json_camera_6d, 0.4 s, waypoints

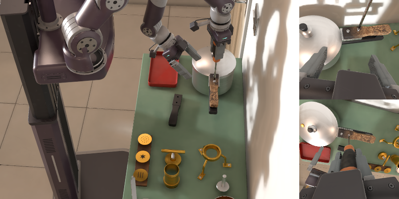R 237 -167 1756, 3 65 76, 30 72 -63, 30. L 161 -126 1887, 70 64 31, -39 71 -59, 94. Base. Camera 1534, -2 -65 -76
{"right": {"position": [0.237, -0.167, 1.756], "rotation": [0.954, -0.244, 0.176, 0.299, 0.719, -0.627], "gripper": 0.030}, "left": {"position": [0.161, -0.126, 1.887], "rotation": [0.600, -0.287, -0.747, -0.390, 0.710, -0.586], "gripper": 0.094}, "base": [0.000, 0.000, 0.000]}

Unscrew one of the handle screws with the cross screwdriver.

{"right": {"position": [0.238, -0.168, 1.757], "rotation": [0.796, 0.447, -0.407, -0.605, 0.613, -0.509], "gripper": 0.021}, "left": {"position": [0.161, -0.126, 1.887], "rotation": [0.600, -0.287, -0.747, -0.390, 0.710, -0.586], "gripper": 0.094}, "base": [0.000, 0.000, 0.000]}
